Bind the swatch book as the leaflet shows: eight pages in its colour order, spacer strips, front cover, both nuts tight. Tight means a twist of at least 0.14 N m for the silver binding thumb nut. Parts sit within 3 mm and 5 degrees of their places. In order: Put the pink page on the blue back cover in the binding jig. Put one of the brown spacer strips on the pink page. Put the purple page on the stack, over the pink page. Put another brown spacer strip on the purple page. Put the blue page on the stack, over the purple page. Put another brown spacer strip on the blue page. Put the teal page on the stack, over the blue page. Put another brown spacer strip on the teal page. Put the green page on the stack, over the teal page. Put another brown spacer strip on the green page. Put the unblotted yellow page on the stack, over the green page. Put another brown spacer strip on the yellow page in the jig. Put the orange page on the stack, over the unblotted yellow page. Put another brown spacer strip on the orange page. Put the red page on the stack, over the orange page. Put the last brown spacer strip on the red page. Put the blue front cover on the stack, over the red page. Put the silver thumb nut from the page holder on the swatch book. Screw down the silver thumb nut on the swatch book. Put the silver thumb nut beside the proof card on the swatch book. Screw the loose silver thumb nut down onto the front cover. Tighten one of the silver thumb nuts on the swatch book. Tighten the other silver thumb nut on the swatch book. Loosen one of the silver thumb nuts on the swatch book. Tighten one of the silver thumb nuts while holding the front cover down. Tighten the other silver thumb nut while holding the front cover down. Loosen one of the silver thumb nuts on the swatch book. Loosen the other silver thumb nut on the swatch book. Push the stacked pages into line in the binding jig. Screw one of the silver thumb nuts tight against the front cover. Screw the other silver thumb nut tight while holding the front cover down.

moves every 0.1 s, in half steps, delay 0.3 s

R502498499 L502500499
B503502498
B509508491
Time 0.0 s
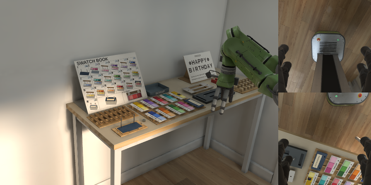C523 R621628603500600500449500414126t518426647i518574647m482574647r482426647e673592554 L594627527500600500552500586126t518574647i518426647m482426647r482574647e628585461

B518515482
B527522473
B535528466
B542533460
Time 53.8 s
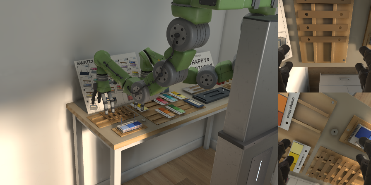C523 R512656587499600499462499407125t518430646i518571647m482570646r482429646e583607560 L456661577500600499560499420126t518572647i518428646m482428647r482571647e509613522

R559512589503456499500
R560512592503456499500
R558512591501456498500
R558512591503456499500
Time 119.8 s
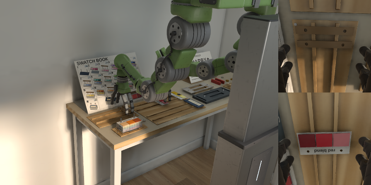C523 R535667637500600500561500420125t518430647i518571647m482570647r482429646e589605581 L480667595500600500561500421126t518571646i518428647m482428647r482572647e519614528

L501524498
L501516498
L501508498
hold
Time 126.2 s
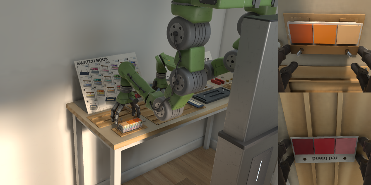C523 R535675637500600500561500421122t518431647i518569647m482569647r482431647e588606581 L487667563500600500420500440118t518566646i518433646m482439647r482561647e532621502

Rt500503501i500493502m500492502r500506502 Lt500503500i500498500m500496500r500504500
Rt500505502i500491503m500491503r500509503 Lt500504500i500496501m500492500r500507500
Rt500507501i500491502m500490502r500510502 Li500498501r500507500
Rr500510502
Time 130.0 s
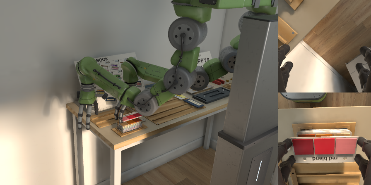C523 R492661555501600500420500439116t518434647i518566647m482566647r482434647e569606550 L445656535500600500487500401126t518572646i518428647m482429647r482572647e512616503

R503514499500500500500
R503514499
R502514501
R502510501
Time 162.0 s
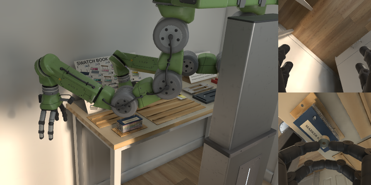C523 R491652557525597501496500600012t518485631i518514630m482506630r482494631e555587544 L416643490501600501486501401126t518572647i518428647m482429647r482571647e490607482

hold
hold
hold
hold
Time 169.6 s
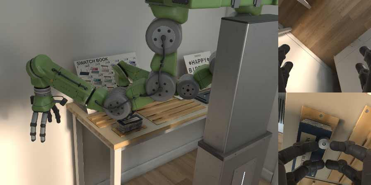C523 R484664557504600506416500554018t518483631i518517631m482509630r482492630e557612539 L412642487500600500486500401126t518572647i518428647m482429647r482571647e484607477

R499486502500470500500
R495490502500452500500
R492496502500438500500t500499500i500500499m500502501r500498501
R490498501500420500500t500499500i500501500r500498500
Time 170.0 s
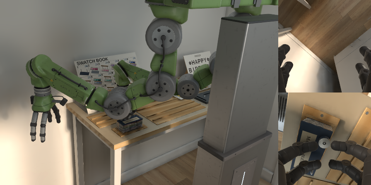C523 R484663557503600506412500548019t518483631i518517631m482515630r482485630e557612539 L412642488500600500486500401126t518572647i518428647m482429647r482571647e484607477

R488498501502406501500m500501500
R488498496502400501500
R489498494500398500500
R489498492500398500500
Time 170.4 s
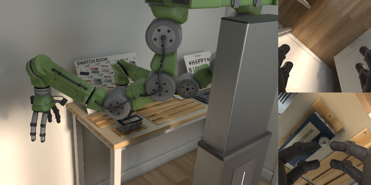C523 R482663558500600507400500497018t518483631i518517630m482517631r482483631e557611539 L412642488500600500486500401126t518572647i518428647m482429647r482571647e484607477

R491500491499398502500
R494500485500398500500
R497498485500400500500
R500498484500400500500
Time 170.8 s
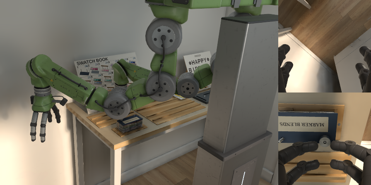C523 R479663556495600505430500428019t518482631i518517631m482517630r482483630e557610538 L412642488500600500486500401126t518572647i518428647m482429647r482571647e484607477

R501498485500398500500
R504498484500398500500
R508498486499398502500
R512500486499398502500
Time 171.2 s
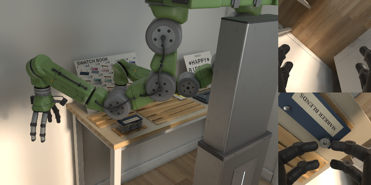C523 R477663553493600500499500400019t518482631i518517631m482517630r482483630e557610538 L412642488500600500486500401126t518572647i518428647m482429647r482571647e484607477

R511498488500400500500
R514498491502400501500
R515498492500398500500
R519500494500398500500
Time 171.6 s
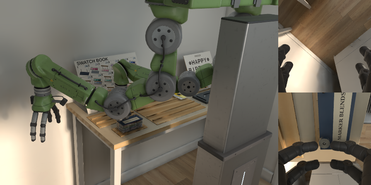C523 R479663550495600495569500428019t518482631i518517631m482517630r482483630e558608538 L412642488500600500486500401126t518572647i518428647m482429647r482571647e484607477

R517498498500398500500
R518498501500398500500
R516498504500398500500
R517500507500400500500
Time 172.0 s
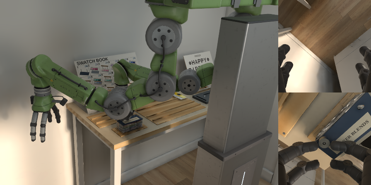C523 R482663548500600493600500496019t518482631i518517631m482517630r482483631e558606538 L412642488500600500486500401126t518572647i518428647m482429647r482571647e484607477

R516500509500400500500
R512504511500398500500
R511508513500400500500
R509510514500412500500
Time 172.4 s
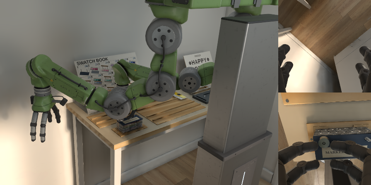C523 R485663550505600495575500566019t518482631i518517631m482517630r482483631e558604538 L412642488500600500486500401126t518572647i518428647m482429647r482571647e484607477

R505506512501428503500t500504500i500497500m500498500r500503500e500488500
R502502508501446503500t500501500i500495500m500495500r500505500
R504502505500462500500i500495500
R504500502500480500500i500500499m500495500r500505500
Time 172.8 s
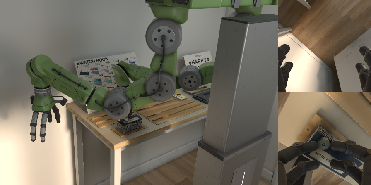C523 R487665553507600499514500599019t518482631i518517631m482517630r482483631e558602538 L412642487500600500486500401126t518572647i518428647m482429647r482571647e484607477

R503500499500494500500i500501500m500495500r500505500
R503500499m500495500r500505500
Rm500495500r500505500
Rm500495500r500505500
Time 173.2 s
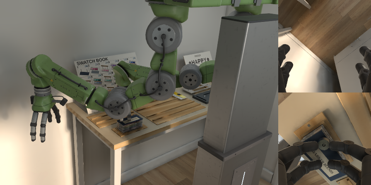C523 R487665554507600500491500600016t518483631i518515631m482512630r482488631e559600538 L412642488500600500486500401126t518572647i518428647m482429647r482571647e484606477

Rt500503499i500497499m500498499r500502499
R503500499500506500500t500506497i500492496m500495496r500505496
R502500496500520500500t500509496i500488494m500491493r500509493
R501498494500536500500t500508496i500488493m500490493r500510493
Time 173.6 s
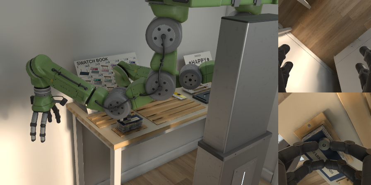C523 R487665554507600500491500600017t518483631i518516631m482507631r482493631e558600538 L412642487500600500486500401126t518572647i518428647m482429647r482571647e484606477

R502498492500554500500t500509496i500487494m500489494r500511494
R499498488500570500500
R498498487500586500500
R496500486500598500500i500486493
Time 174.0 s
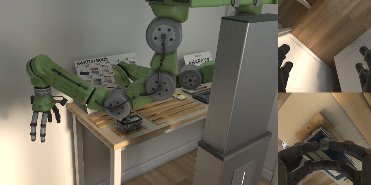C523 R487665553507600499510500599014t518485630i518515630m482506629r482494629e558601538 L412642487500600500486500401126t518572647i518428647m482429647r482571647e484606477

R493500487500602500500
R491500491500602500500
R489500494500602500500
R488500496499602502500
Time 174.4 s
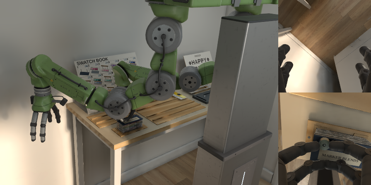C523 R485665550505600495570500572013t518485631i518515631m482506630r482494630e558603538 L412642487500600500486500401126t518572647i518428647m482429647r482571647e484606477

R488500498499602502500
R487500502500602500500
R488500505500602500500
R489500508500602500500
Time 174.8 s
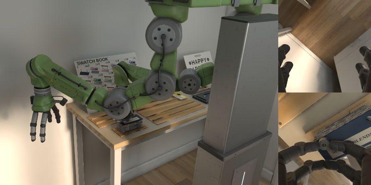C523 R482665548500600493600500503013t518485631i518515631m482506630r482494630e558606538 L412642487500600500486500401126t518572647i518428647m482429647r482571647e484606477

R493500510500602500500
R493500512499602502500
R495500513499602502500
R499500515500602500500
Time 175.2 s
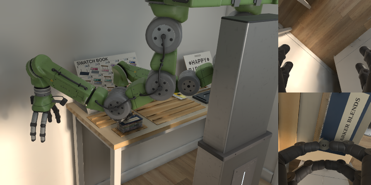C523 R479665550496600495574500433013t518485631i518515631m482506630r482494630e558607538 L412642487500600500486500401126t518572647i518428647m482429647r482571647e484606477

R501500514500602500500
R506500515500602500500
R509500514500600500500
R511500513500600500500
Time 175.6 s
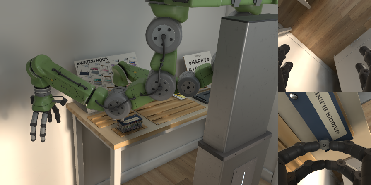C523 R477665553493600500506500400013t518485631i518515631m482506630r482494630e557609538 L412642488500600500486500401126t518572647i518428647m482429647r482571647e484606477

R512500511499602502500
R515500510500602500500
R517500507500602500500
R518500505500602500500
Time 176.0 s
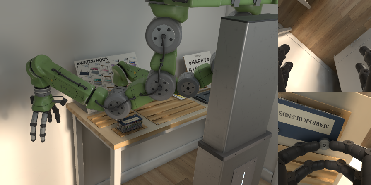C523 R478665556495600504435500424013t518485631i518515631m482506630r482494630e557610538 L412642488500600500486500401126t518572647i518428647m482429647r482571647e484606477

R517500502500602500500
R516500500500594500500
R515500497502582501500
R513500498500566500500t500505497i500492496m500494496r500506496
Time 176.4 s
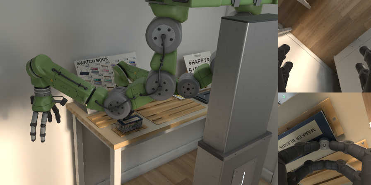C523 R482665558499600506400500490013t518485631i518515631m482506630r482494630e558611539 L412642488500600500486500401126t518572647i518428647m482429647r482571647e484606477

R508500498500548500500t500501500i500499500m500499500r500501500
R505500498500530500500t500499500i500501500m500501500r500499500
R505500498500514500500t500498500i500502500m500502500r500498500
Rt500498500i500502500m500502500r500498500
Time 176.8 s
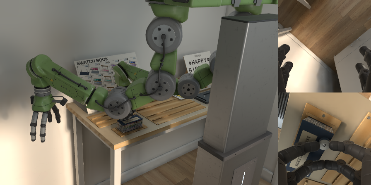C523 R484665557503600506411500546014t518485631i518515631m482506630r482494630e558612538 L412642487500600500486500401126t518572647i518428647m482429647r482571647e484606477

Rt500497500i500503500m500503500r500497500
Rt500496500i500504500m500508500r500492500
Rt500498500m500508500r500492500
Rt500501500i500501500m500507501
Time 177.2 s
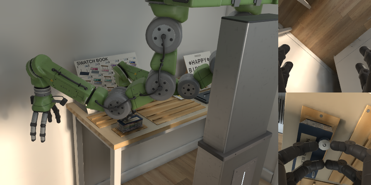C523 R485665557504600505416500554018t518483631i518517631m482508630r482492630e558612538 L412642488500600500486500401126t518572647i518428647m482429647r482571647e484606477

R501496498i500498500
Rt500502500i500497500
Rm500501500
hold
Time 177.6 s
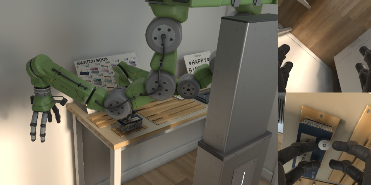C523 R485665557504600506416500554023t518481631i518520631m482516630r482484630e558612538 L412642487500600500486500401126t518572647i518428647m482429647r482571647e484606477

hold
R500490500500486500500
R497482501500468500500
R496486503500452500500
R494496503500438500500
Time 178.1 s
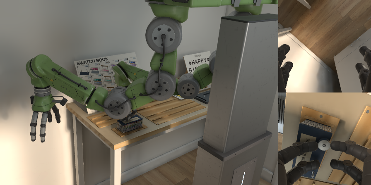C523 R484665557504600506415500553019t518482631i518517631m482517631r482484630e558612538 L412642488500600500486500401126t518572647i518428647m482429647r482571647e484606477

R490500501502420501500
R488500501502406501500
R488498496500400500500
R488496493500398500500
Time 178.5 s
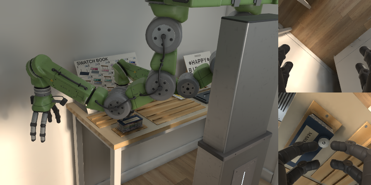C523 R482663558501600507401500515019t518483631i518517631m482517631r482484630e557611539 L412642487500600500486500401126t518572647i518428647m482429647r482571647e484606477

R489498492500398500500
R491498491500398500500
R495500488500398500500
R497500485499400502500
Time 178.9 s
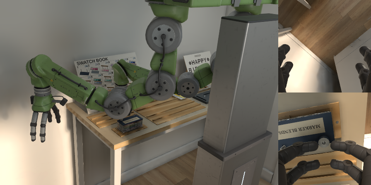C523 R479663557496600506418500443019t518483631i518517631m482517631r482483630e557610538 L412642488500600500486500401126t518572647i518428647m482429647r482571647e484606477

R498498483499400502500
R501498485500398500500
R504498484500398500500
R508498486500398500500
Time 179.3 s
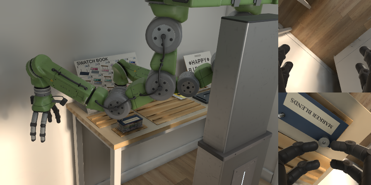C523 R477663554493600501480500402019t518483631i518517631m482517631r482483630e557609538 L412642488500600500486500401126t518572647i518428647m482429647r482571647e484606477

R511498488500398500500
R513498489499400502500
R515500490499400502500
R516498491502398501500
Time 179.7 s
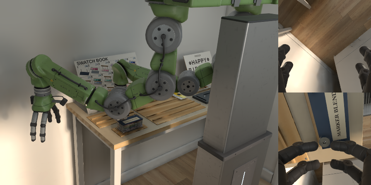C523 R478663550494600496554500416019t518483631i518517631m482517631r482483630e557608538 L412642488500600500486500401126t518572647i518428647m482429647r482571647e484606477

R517498493502398501500
R517498498500398500500
R519500503500398500500
R518498505500398500500
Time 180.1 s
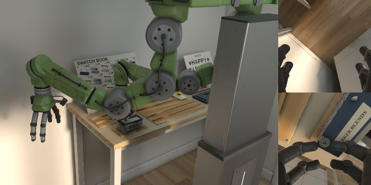C523 R481663548498600493597500477019t518483631i518517631m482517631r482483630e558606538 L412642488500600500486500401126t518572647i518428647m482429647r482571647e484606477

R517498507500398500500
R516500509500398500500
R512504511500400500500
R509510512502402501500
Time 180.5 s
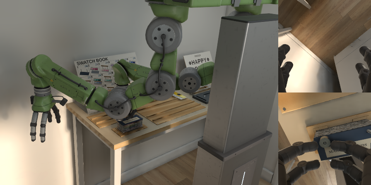C523 R484663549503600494586500551019t518483631i518517631m482517631r482483630e558604538 L412642488500600500486500401126t518572647i518428647m482429647r482571647e484606477

R508510511502412501500
R506506510500426500500t500503500i500497500m500497500r500502501
R502502508500446500500t500505500i500495500m500495500r500505501
R502500505500462500500i500499500m500495500r500505500
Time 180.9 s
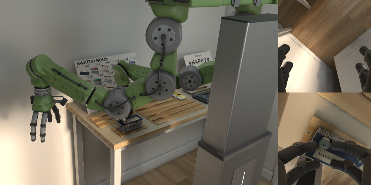C523 R486664552507600498528500596019t518483631i518517631m482517631r482483630e558602538 L412642488500600500486500401126t518572647i518428647m482429647r482571647e484606477

R503500504500480500500t500499500m500495500r500506500
R504500502m500495500r500506499
Rm500495500r500505500
Rm500495500r500505500
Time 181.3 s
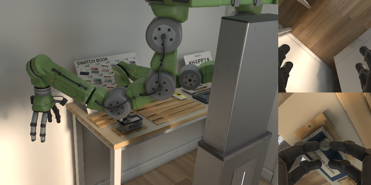C523 R486665553507600500491500600015t518485631i518517632m482513631r482488631e558601538 L412642487500600500486500401126t518572647i518428647m482429647r482571647e484606477

Rm500495500r500504500
Rt500504499i500495498m500497498r500503498
Rt500506497i500492496m500494495r500506495
R503500499t500505498i500494497m500496496r500504496
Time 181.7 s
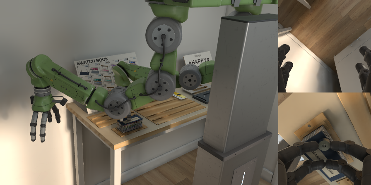C523 R487665554507600500491500600017t518483631i518517631m482507631r482493631e558601538 L412642488500600500486500401126t518572647i518428647m482429647r482571647e484606477

Rt500505498i500493497m500495497r500505497
R504500500
Rt500505498i500492497
Rt500506497m500494497r500506497
R504500497500508500500t500507497i500490495m500492496r500508496
R505500496500520500500t500508496i500488494m500491495r500509495
R504502493500538500500i500487494m500490494r500510494
R502502492500556500500t500509495i500486493m500489493r500511493e497498501 Le497502501
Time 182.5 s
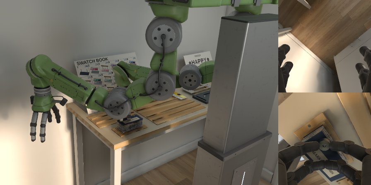C523 R487665553507600500492500600014t518485631i518515631m482506630r482494630e558601538 L412642487500600500486500401126t518572647i518428647m482429647r482571647e484606477

R501500489500572500500
R499500486500588500500
R496502486500600500500
R493502487500602500500
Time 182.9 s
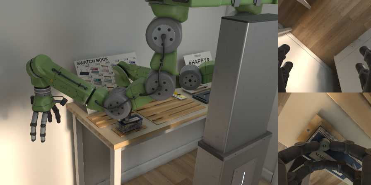C523 R486665552507600498525500597014t518485631i518515631m482506630r482495630e558601538 L412642488500600500486500401126t518572647i518428647m482429647r482571647e484607477

R491500488500602500500
R489500492497604501500
R487502495497602501500
R488502498500602500500
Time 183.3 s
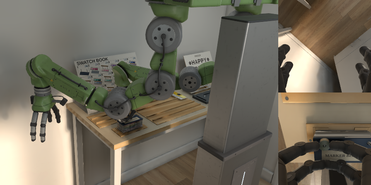C523 R485665549504600495583500556014t518485631i518515631m482506630r482495630e558603538 L412642488500600500486500401126t518572647i518428647m482429647r482571647e484607477

R487500500500602500500
R487502502499602502500
R488502505499602502500
R491500509500602500500
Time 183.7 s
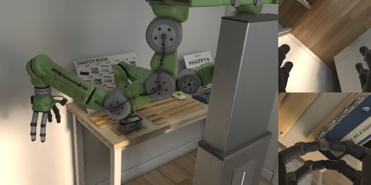C523 R481665549499600493598500482014t518485631i518515631m482506630r482495630e558606538 L412642487500600500486500401126t518572647i518428647m482429647r482571647e484607477

R492500511500602500500
R493502512499604502500
R497500514499602502500
R500500513500602500500
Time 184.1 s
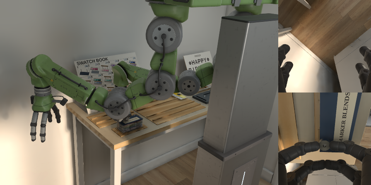C523 R478665550495600496558500419014t518485631i518515631m482506630r482495630e558607538 L412642488500600500486500401126t518572647i518428647m482429647r482571647e484607477

R503502515500602500500
R506502515500602500500
R509500514500602500500
R511500513502602501500
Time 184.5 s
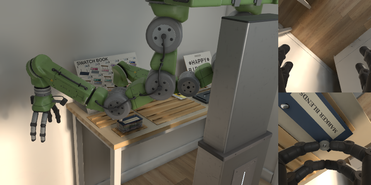C523 R478665554493600501485500401014t518485631i518515631m482506630r482495630e557609538 L412642487500600500486500401126t518572647i518428647m482429647r482571647e484607477

R512500511502602501500
R516500509500602500500
R518502505500602500500
R517502502500602500500
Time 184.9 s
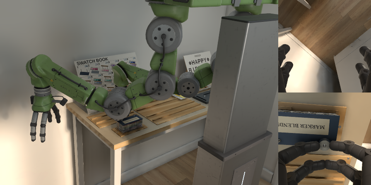C523 R479665557496600505421500439014t518485631i518515631m482506630r482495630e557610538 L412642487500600500486500401126t518572647i518428647m482429647r482571647e484607477

R518500501500594500500
R514500499500580500500
R513502498500562500500t500505498i500492497m500494497r500506497
R510500499502546501500t500500499i500499500m500499500r500501500
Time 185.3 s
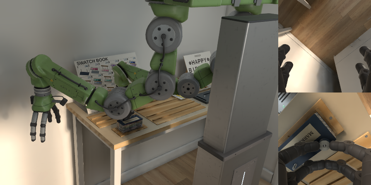C523 R482665557501600506401500511014t518485631i518515631m482506630r482495630e557611538 L412642487500600500486500401126t518572647i518428647m482429647r482571647e484607477

R507500499500530500500t500499500i500501500m500501500r500499500
R505502498t500498500i500502500m500502500r500498500
R503502499500502500500t500498500i500502500m500502499r500498499
R503500499t500497500i500503500m500503500r500497500
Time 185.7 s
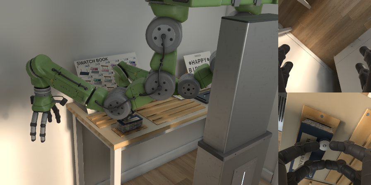C523 R484665557503600506414500551015t518485631i518516631m482507630r482494630e558611538 L412642487500600500486500401126t518572647i518428647m482429647r482571647e484607477

Rt500496500i500504500m500508500r500491500
Rt500498500m500508501
R502496501500496500500t500501500i500501499
R500488500500484500500i500498499
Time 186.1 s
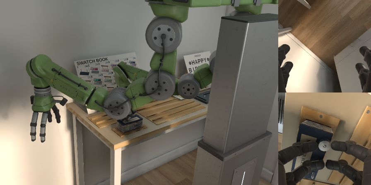C523 R485665557503600505416500554021t518482631i518519631m482509630r482491630e558611538 L412642488500600500486500401126t518572647i518428647m482429647r482571647e484607477

R499482502500470500500t500502500i500496500r500498501
R496488503500452500500i500497500m500501500
R492496502500436500500
R490498501502418501500
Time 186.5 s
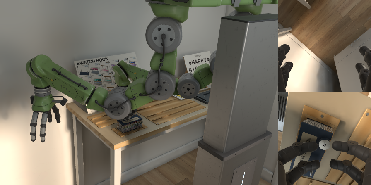C523 R484664557503600506412500547022t518482631i518520630m482516631r482484630e558611538 L412642488500600500486500401126t518572647i518428647m482429647r482571647e484607477

R487498500502404501500
R488498498500400500500
R488498493500398500500
R489498492500398500500
